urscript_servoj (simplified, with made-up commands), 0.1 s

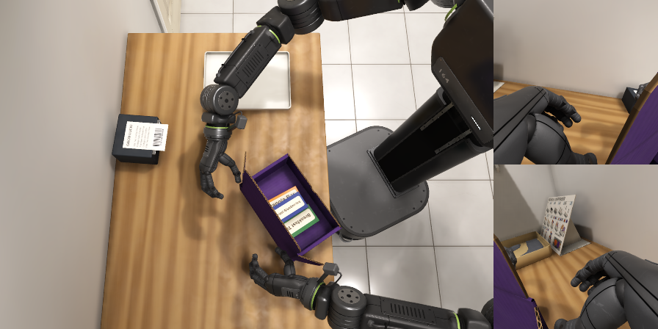R joints 54 35 -59 71 108 -40 6, 624 -79 177, -18 77 -61, 96 27 5, 44, tips 13 15 104, 17 70 106, 3 73 105, -10 73 102, -23 73 92. L joints 60 45 -75 83 109 -23 19, 611 104 177, -6 -79 -61, -99 12 -6, 42, tips 13 -16 104, 18 -69 105, 3 -72 105, -11 -72 102, -23 -73 92. Torso joints 841. Base. Camera 666 109 1056, -11 -24 -96, -90 43 0
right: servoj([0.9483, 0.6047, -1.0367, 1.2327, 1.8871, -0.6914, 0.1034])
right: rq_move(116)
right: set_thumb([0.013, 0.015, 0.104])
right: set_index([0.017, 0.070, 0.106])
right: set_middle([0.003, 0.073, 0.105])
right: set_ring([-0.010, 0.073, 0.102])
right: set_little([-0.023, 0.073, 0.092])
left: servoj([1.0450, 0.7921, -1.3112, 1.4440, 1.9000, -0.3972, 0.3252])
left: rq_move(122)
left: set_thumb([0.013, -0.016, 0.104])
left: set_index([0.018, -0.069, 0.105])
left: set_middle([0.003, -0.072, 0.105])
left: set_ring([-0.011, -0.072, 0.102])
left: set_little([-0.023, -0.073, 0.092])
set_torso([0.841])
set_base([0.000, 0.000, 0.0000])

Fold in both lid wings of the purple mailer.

right: servoj([0.9597, 0.5798, -1.0443, 1.2111, 1.8783, -0.6859, 0.1099])
right: rq_move(195)
right: set_thumb([0.014, 0.021, 0.102])
right: set_index([0.017, 0.064, 0.105])
right: set_middle([0.003, 0.067, 0.105])
right: set_ring([-0.010, 0.072, 0.102])
left: servoj([1.0567, 0.7638, -1.3181, 1.4196, 1.8856, -0.3967, 0.3404])
left: rq_move(95)
left: set_thumb([0.013, -0.007, 0.104])
left: set_index([0.017, -0.072, 0.105])
left: set_ring([-0.011, -0.071, 0.102])
set_base([0.000, 0.000, 0.0001])
